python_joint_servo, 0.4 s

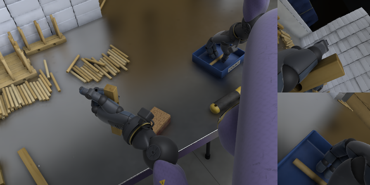R joints -50 119 -30 115 154 46 -7, 279 -561 769, 0 0 -100, 83 -56 0, 22, tips 17 21 105, 26 59 107, 7 59 107. L joints 29 -5 -55 94 -46 -29 162, 499 -161 1008, 33 -92 22, -94 -30 16, 0, tips 59 -81 67, 26 -25 63, 7 -25 63. Torso joints 328. Camera 247 283 1515, 25 -63 -74, -96 -27 -10
right.servo_j([-0.877, 2.084, -0.524, 2.006, 2.692, 0.795, -0.119])
right.gripper.move(0.022)
right.move_thumb(0.017, 0.021, 0.105)
right.move_index(0.026, 0.059, 0.107)
right.move_middle(0.007, 0.059, 0.107)
left.servo_j([0.499, -0.079, -0.962, 1.636, -0.807, -0.506, 2.831])
left.gripper.move(0.000)
left.move_thumb(0.059, -0.081, 0.067)
left.move_index(0.026, -0.025, 0.063)
left.move_middle(0.007, -0.025, 0.063)
torso.move(0.328)

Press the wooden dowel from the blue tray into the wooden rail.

right.servo_j([-0.877, 2.084, -0.526, 2.010, 2.692, 0.799, -0.120])
right.gripper.move(0.013)
right.move_thumb(0.017, 0.025, 0.105)
right.move_index(0.026, 0.054, 0.107)
right.move_middle(0.007, 0.054, 0.107)
left.servo_j([0.499, -0.078, -0.963, 1.637, -0.806, -0.507, 2.830])
left.move_thumb(0.059, -0.081, 0.068)
left.move_index(0.026, -0.026, 0.054)
left.move_middle(0.007, -0.026, 0.053)
